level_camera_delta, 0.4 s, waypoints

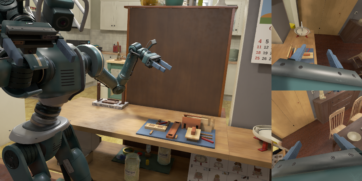R -197 53 520, 63 50 -59, -69 2 -72, 110. L 166 148 1198, 79 42 -44, -51 5 -86, 72. Base. Camera 1324, 1 22 98, 100 -5 0

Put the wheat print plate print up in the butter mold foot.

R500500500 L526639530511489529500 B500500500
